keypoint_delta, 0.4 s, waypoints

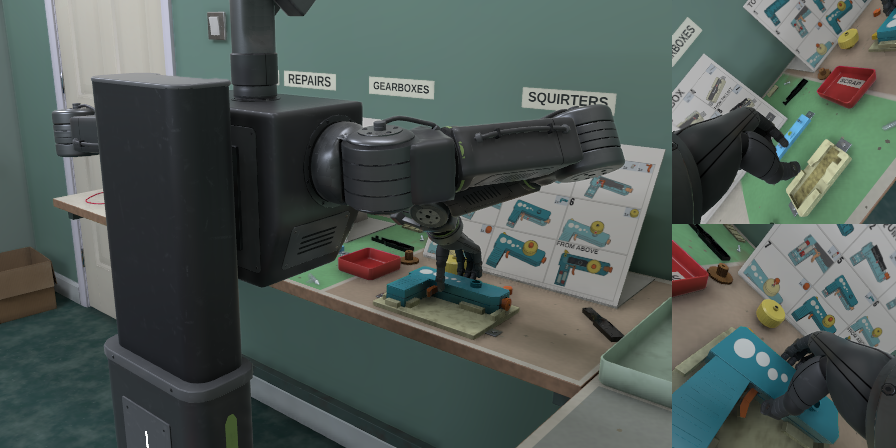R 218 482 1230, -1 100 0, 68 1 74, 59, tips 12 3 104, 18 75 105, 4 75 105, -11 76 102, -23 77 91. L -129 386 1462, 0 100 0, -84 0 -55, 13, tips 13 -21 104, 13 -58 105, 6 -36 62, -9 -33 55, -18 -33 50. Base. Camera 1323, 0 29 96, 100 1 0

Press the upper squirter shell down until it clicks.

R500474499503500504497500497t500500500i500500500m500500500r500500500l500500501 L500500500496500497504500502i500500500m500500500r500500500l500500500 B500500500
